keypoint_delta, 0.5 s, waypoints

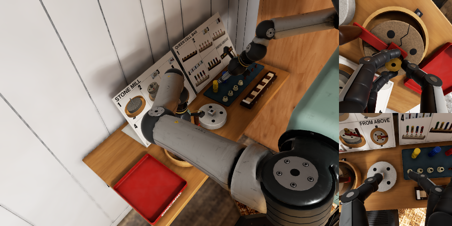R 152 799 907, -43 82 38, 66 0 75, 49, tips 0 -34 145, 23 103 129, 0 32 147, -23 103 129. L -54 904 683, 0 100 0, -14 0 -99, 26, tips 0 19 144, 23 0 144, 0 -25 147, -23 -1 145. Base. Camera 1038, -10 74 66, 99 13 0

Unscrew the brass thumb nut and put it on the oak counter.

R500500500496500497502500504t500500500i500500500m500500500r500500500 L502500502530500527471499476t500490496i500500500m500510498r500500499 B500500500
